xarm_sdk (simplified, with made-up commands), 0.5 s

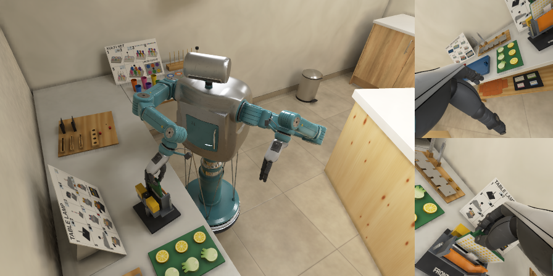R 574 44 261, 1 -4 -100, 93 -37 2, 3, tips 15 36 124, 24 54 125, 6 55 125. L 309 420 302, 0 0 -100, -100 0 0, 96, tips 15 12 123, 21 -106 124, 4 -106 125. Base. Camera 1105 562 1129, -66 -36 -66, -50 87 3
right.set_servo_cartesian([574.1, 43.9, 261.4, 178.6, 1.8, 68.4])
right.set_gripper_position(28)
right.move_thumb(14.7, 36.0, 124.2)
right.move_index(24.1, 53.8, 125.3)
right.move_middle(5.7, 54.6, 124.7)
left.set_servo_cartesian([309.5, 420.1, 302.0, 180.0, 0.0, -90.0])
left.set_gripper_position(850)
left.move_thumb(15.2, 12.0, 123.1)
left.move_index(21.2, -105.7, 124.2)
left.move_middle(4.1, -106.2, 125.3)
base.move(0.0, 0.0, 0.0)

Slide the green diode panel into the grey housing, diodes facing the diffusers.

right.set_servo_cartesian([574.4, 45.4, 248.3, 178.5, 2.7, 68.4])
right.set_gripper_position(0)
right.move_thumb(15.3, 50.8, 119.3)
right.move_index(22.0, 46.8, 122.3)
right.move_middle(5.8, 47.7, 121.1)
left.set_servo_cartesian([309.2, 419.7, 301.9, 180.0, 0.0, -90.0])
base.move(-0.1, -0.1, 0.0)
